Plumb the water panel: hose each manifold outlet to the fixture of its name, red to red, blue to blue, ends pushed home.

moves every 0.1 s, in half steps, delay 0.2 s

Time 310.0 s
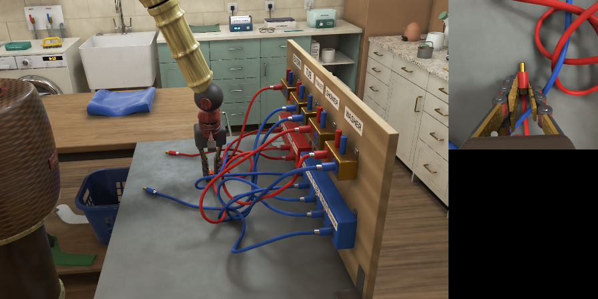C526 R483659538498598520599500513016e436499512

R497488500500502500500
R496478501500504500500
R494462502500508500500
R492448503500510500500
R494434505500516500500
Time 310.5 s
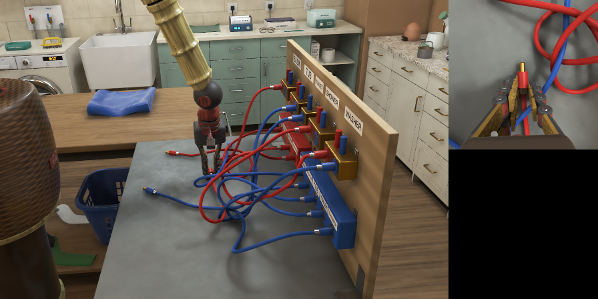C526 R483656539498598520600500510016e434495512

R497428505498526501500
R502426503497540502500
R511428501497554502500
R522432498498568501500
R529438498500578503500
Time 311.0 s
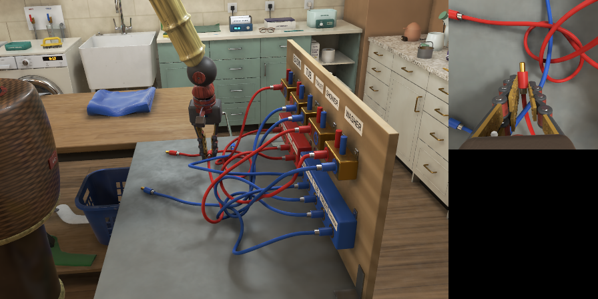C526 R484638540504598518598500480016e429480513

R538448500501584504500
R551456503502584503500
R560468509502584503500
R567476514503580500500
R570486519504570499500
